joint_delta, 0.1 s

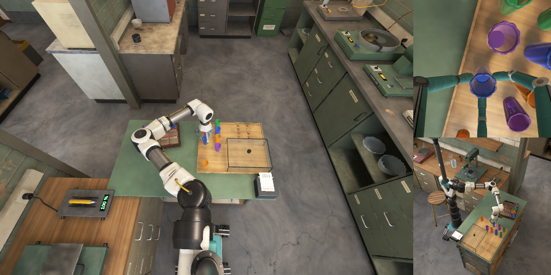R joints 78 39 103 97 -80 -86 54, 7 -689 67, 0 0 -100, -98 20 0, 37, tips 0 -24 198, 22 13 199, -21 12 199. Torso joints 467. Base. Head -88 58. Camera -22 -82 1079, 2 -52 -85, -100 -3 0

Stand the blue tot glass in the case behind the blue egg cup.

R522488454504481472516485t500514496i480488493m519489494 B500500500 E500500
